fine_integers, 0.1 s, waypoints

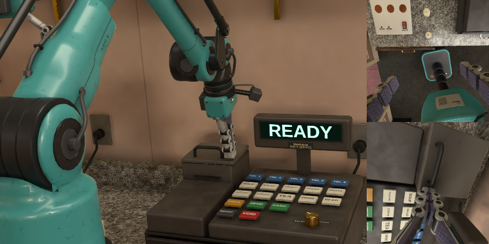R 719 -325 234, 24 -5 -97, 95 -19 24, 0. L 493 59 494, 0 0 -100, 0 -100 0, 116. Camera -637 -530 701, 94 21 -27, 20 -98 -8
71899,-32516,23358,22765,18625,2272,0,49322,5862,49448,-31404,6,45,11599

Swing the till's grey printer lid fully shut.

67978,-31787,30103,22793,18639,2263,4000,49169,5835,49559,-31410,7,14,11600
